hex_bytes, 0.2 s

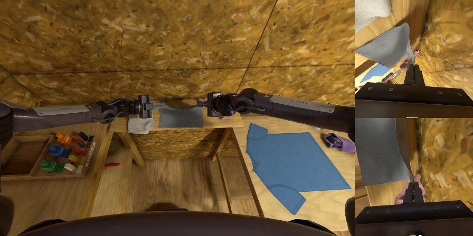R 151 532 513, -19 68 70, -3 -72 69, 2. L -79 530 500, 80 40 45, -4 -71 70, 2. Base. Head 0 52. Camera 1636, 0 79 62, 100 0 0

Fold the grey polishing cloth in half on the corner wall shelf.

8057E07EF800800800FFF7EE7E17F880680A805FF3800800800800800
